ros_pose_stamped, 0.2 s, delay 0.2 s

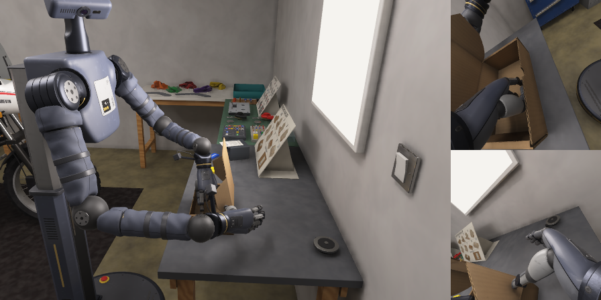R 586 -164 929, 7 95 -32, 100 -7 0, 95, tips 13 -6 125, 21 104 125, 4 104 125, -12 105 122, -27 102 104. L 434 45 822, -5 15 -99, -28 95 16, 0, tips 32 -78 95, 28 -110 121, 5 -40 64, -10 -38 58, -22 -37 55. Base. Camera 541 -1059 1487, -2 93 -37, 100 2 2
right_pose: {position: {x: 0.5858, y: -0.1642, z: 0.9289}, orientation: {x: -0.594, y: -0.553, z: -0.428, w: 0.399}}
right_gripper: {position: 0.0949}
right_thumb: {thumb_x: 0.0125, thumb_y: -0.0059, thumb_z: 0.1245}
right_index: {index_x: 0.0210, index_y: 0.1041, index_z: 0.1247}
right_middle: {middle_x: 0.0040, middle_y: 0.1040, middle_z: 0.1254}
right_ring: {ring_x: -0.0124, ring_y: 0.1048, ring_z: 0.1217}
right_little: {little_x: -0.0275, little_y: 0.1020, little_z: 0.1036}
left_pose: {position: {x: 0.4343, y: 0.0447, z: 0.8215}, orientation: {x: 0.144, y: -0.986, z: -0.079, w: 0.014}}
left_gripper: {position: 0.0000}
left_thumb: {thumb_x: 0.0323, thumb_y: -0.0776, thumb_z: 0.0946}
left_index: {index_x: 0.0285, index_y: -0.1096, index_z: 0.1215}
left_middle: {middle_x: 0.0053, middle_y: -0.0403, middle_z: 0.0639}
left_ring: {ring_x: -0.0097, ring_y: -0.0379, ring_z: 0.0584}
left_little: {little_x: -0.0221, little_y: -0.0374, little_z: 0.0545}
base: {forward: 0.0000, left: 0.0000, turn_left: 0.000}

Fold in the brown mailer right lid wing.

right_pose: {position: {x: 0.5844, y: -0.1166, z: 0.9285}, orientation: {x: -0.673, y: -0.452, z: -0.483, w: 0.330}}
right_gripper: {position: 0.0960}
right_thumb: {thumb_x: 0.0167, thumb_y: -0.0133, thumb_z: 0.1223}
right_index: {index_x: 0.0209, index_y: 0.1044, index_z: 0.1246}
right_middle: {middle_x: 0.0040, middle_y: 0.1043, middle_z: 0.1260}
right_ring: {ring_x: -0.0124, ring_y: 0.1050, ring_z: 0.1217}
right_little: {little_x: -0.0277, little_y: 0.1037, little_z: 0.1032}
left_pose: {position: {x: 0.4334, y: 0.0469, z: 0.8107}, orientation: {x: 0.147, y: -0.983, z: -0.105, w: 0.018}}
left_index: {index_x: 0.0282, index_y: -0.1176, index_z: 0.1190}
left_middle: {middle_x: 0.0054, middle_y: -0.0403, middle_z: 0.0645}
left_ring: {ring_x: -0.0097, ring_y: -0.0374, ring_z: 0.0591}
left_little: {little_x: -0.0219, little_y: -0.0377, little_z: 0.0548}
